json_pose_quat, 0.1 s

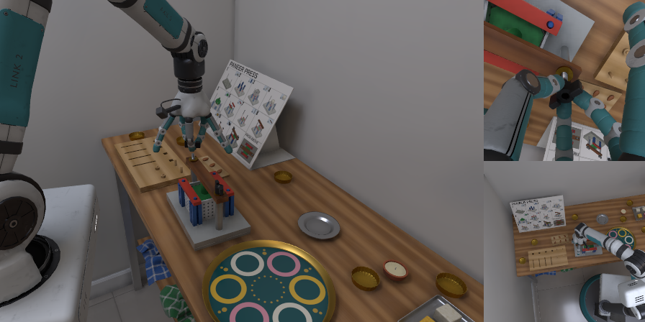R 389 398 999, 0 0 -100, 26 97 0, 15, tips 0 -14 146, 89 -29 145, 10 13 146, -10 13 146, -98 -32 142. Base. Camera 282 -432 1416, 25 84 -49, 96 -27 3
{"arm": {"position": [0.389, 0.398, 0.999], "rotation": [0.000, -0.131, -0.991, -0.001], "gripper": 0.015, "thumb": [0.000, -0.014, 0.146], "index": [0.089, -0.029, 0.145], "middle": [0.010, 0.013, 0.146], "ring": [-0.010, 0.013, 0.146], "little": [-0.098, -0.032, 0.142]}, "base": [0.000, 0.000, 0.000]}

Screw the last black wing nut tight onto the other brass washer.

{"arm": {"position": [0.389, 0.398, 0.998], "rotation": [0.000, -0.138, -0.990, -0.001], "gripper": 0.000, "thumb": [0.000, -0.001, 0.139], "index": [0.090, -0.029, 0.145], "middle": [0.003, 0.004, 0.141], "ring": [-0.003, 0.002, 0.140], "little": [-0.100, -0.032, 0.140]}}
